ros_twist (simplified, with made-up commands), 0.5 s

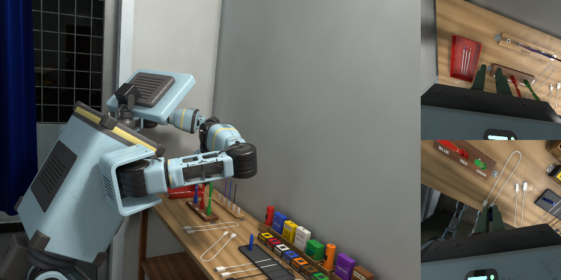R 445 -91 202, 0 1 -100, 56 -83 0, 9. L 625 150 181, 2 4 -100, -6 -100 -4, 22. Base. Camera -399 -1254 678, 58 79 -21, 82 -57 9

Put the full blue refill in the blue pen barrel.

right_twist: {linear: {x: 0.000, y: 0.000, z: 0.000}, angular: {x: 0.00, y: 0.00, z: 0.00}}
right_gripper: {position: 0.000}
left_twist: {linear: {x: 0.037, y: -0.210, z: -0.003}, angular: {x: -0.09, y: -0.52, z: -0.14}}
left_gripper: {position: 0.022}
cmd_vel: {linear: {x: 0.000, y: 0.000}, angular: {z: 0.000}}
